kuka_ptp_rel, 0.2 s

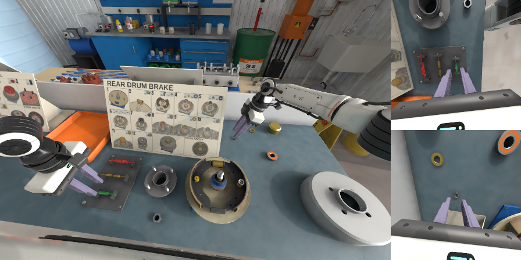R joints 84 23 -99 52 -73 71 -65, 606 -147 50, -1 27 -96, -100 -1 0, 34. L joints 90 95 -101 139 82 -83 -41, 270 359 91, 0 0 -100, -100 -8 0, 28. Torso joints 368. Base. Head 6 47. Camera 149 9 537, 68 7 -73, 11 -99 0

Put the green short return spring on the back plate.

L: PTP_REL {A1 -1.45, A2 -0.45, A3 -1.11, A4 -0.48, A5 -1.74, A6 1.76, A7 -2.96}
